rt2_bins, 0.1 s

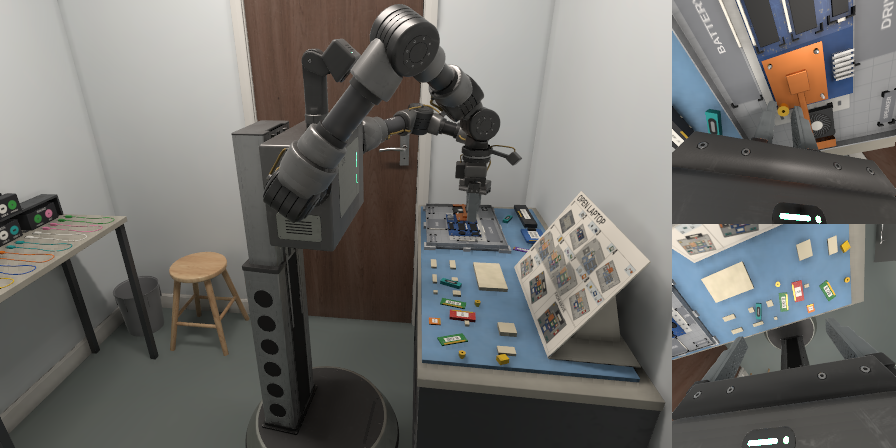R 455 -41 1107, 0 0 -100, 0 -100 0, 110. L 484 573 864, 0 0 -100, -91 41 0, 22. Base. Camera 414 -1078 1509, -26 88 -40, 96 27 -4

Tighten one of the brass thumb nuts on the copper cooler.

0 128 128 128 128 128 128 0 128 128 128 128 128 170 204 128 128 128
